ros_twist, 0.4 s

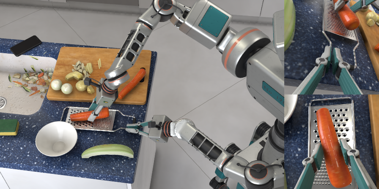R 683 -534 55, 40 -26 -88, -54 -84 1, 39. L 587 -388 24, 46 -77 -44, -75 -61 27, 4. Camera 1128 538 1549, -35 -53 -77, -81 59 -4

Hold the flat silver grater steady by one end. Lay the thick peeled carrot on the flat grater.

right_twist: {linear: {x: 0.001, y: -0.001, z: -0.005}, angular: {x: 0.00, y: 0.00, z: 0.00}}
right_gripper: {position: 0.064}
left_twist: {linear: {x: 0.000, y: 0.000, z: 0.000}, angular: {x: 0.00, y: 0.00, z: 0.00}}
left_gripper: {position: 0.000}
